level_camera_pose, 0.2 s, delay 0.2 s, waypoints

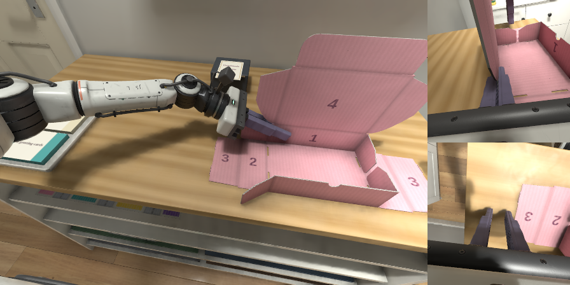R 508 346 212, 3 100 0, -99 3 16, 26. L 175 343 340, 92 37 -15, -16 0 -99, 1. Base. Head 10 48. Camera 379, 0 74 67, 100 0 0
R627587303503600500401503516026 L544586335592537485484500401001 B500500500 E500500

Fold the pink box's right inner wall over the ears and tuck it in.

R626591304502600499401502516044 L544586335591537483484496401000 E499499
